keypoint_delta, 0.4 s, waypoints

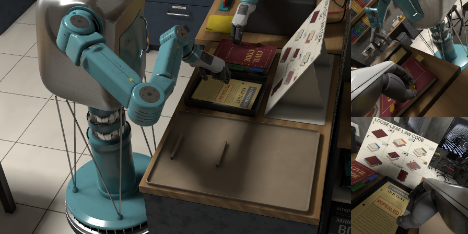R 76 1040 1470, 12 94 31, 93 0 -36, 37, tips 15 11 124, 15 82 126, 6 43 74. L 181 1098 1806, 0 100 1, 41 -1 91, 10, tips 15 -36 124, 24 -61 125, 6 -60 124. Base. Camera 1143, -3 63 78, 100 5 0

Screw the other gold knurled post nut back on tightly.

R500500500504500498496500501t500500500i500501500m500500500 L500499499507500475493499521t501488496i499507498m500504498 B500500500
